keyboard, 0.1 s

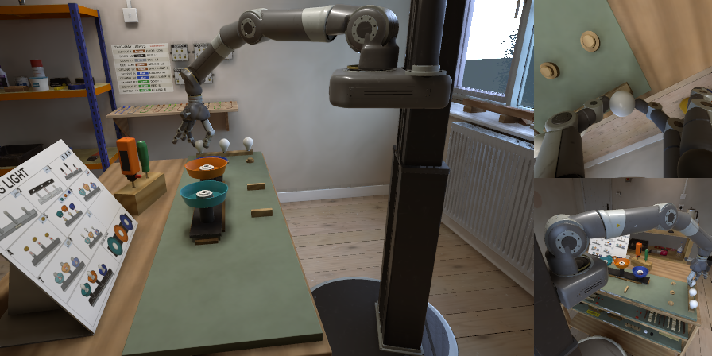R -307 392 1496, 0 100 0, -89 0 45, 39, tips 0 -33 175, 30 114 166, 0 29 177, -30 114 166. Base. Camera 476, -1 35 94, 100 3 0

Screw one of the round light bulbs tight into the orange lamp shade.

> x15 index 0 -1 1 ring 0 -1 1
